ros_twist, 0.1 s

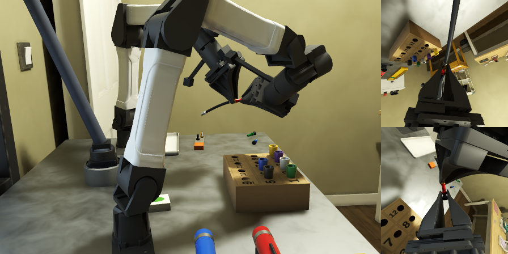R 365 -35 196, -7 87 -48, 51 44 74, 12. L 345 1 191, 53 -32 -79, 80 50 34, 11. Camera 65 -876 340, 18 95 -24, 98 -19 -3

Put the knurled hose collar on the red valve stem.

right_twist: {linear: {x: 0.000, y: 0.000, z: 0.000}, angular: {x: 0.00, y: 0.00, z: 0.00}}
right_gripper: {position: 0.002}
left_twist: {linear: {x: 0.000, y: 0.000, z: 0.000}, angular: {x: 0.04, y: -0.06, z: 0.01}}
left_gripper: {position: 0.008}
